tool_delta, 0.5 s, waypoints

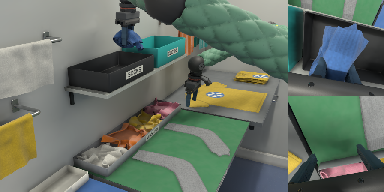R 248 582 1498, -8 100 4, -48 0 -88, 90. L -70 209 1219, -5 100 3, -48 0 -88, 31. Base. Camera 684, 0 34 94, 100 1 0

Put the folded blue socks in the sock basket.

R500500499 L481501551500497502499
